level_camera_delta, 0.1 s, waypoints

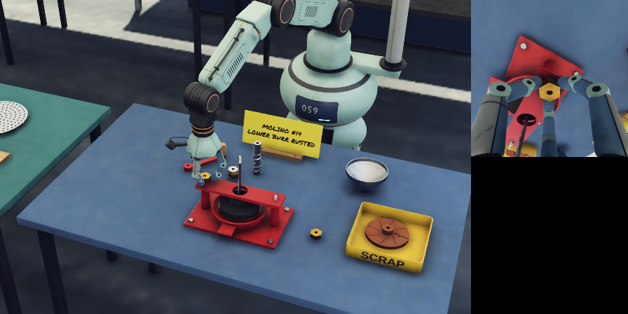R -87 1145 1556, 0 100 0, 40 0 92, 28, tips 0 -22 146, 18 12 146, -21 10 146. Base. Camera 2047, 0 57 82, 100 0 0

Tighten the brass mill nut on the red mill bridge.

R500500501500446500511t500493500i507503500m496504500 B500500500
